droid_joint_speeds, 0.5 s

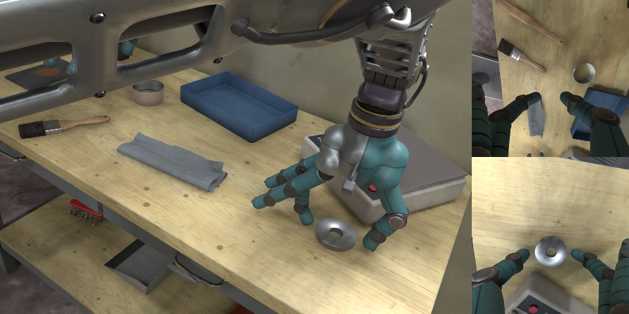R joints 10 71 17 57 -44 60 -92, 877 -195 31, -1 0 -100, -38 93 0, 101, tips 0 -66 232, 37 162 208, 0 64 235, -37 164 207. L joints -19 54 -60 84 33 54 157, 750 436 203, 3 1 -100, 95 30 3, 46, tips 0 38 232, 37 -160 210, 0 -36 234, -37 -163 208. Torso joints 252. Camera 271 -470 604, 59 57 -57, 74 -67 10

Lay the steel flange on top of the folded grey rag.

[0.00, 0.03, -0.01, -0.02, 0.00, -0.01, 0.00, 0.58, 0.000, 0.010, -0.001, 0.000, 0.000, 0.000, 0.000, -0.011, -0.001, 0.000, 0.000, 0.000, 0.00, 0.00, 0.00, -0.01, 0.00, 0.00, 0.00, 0.77, 0.000, 0.000, 0.000, 0.000, 0.000, 0.000, 0.000, 0.000, 0.000, 0.000, 0.000, 0.000, 0.000]
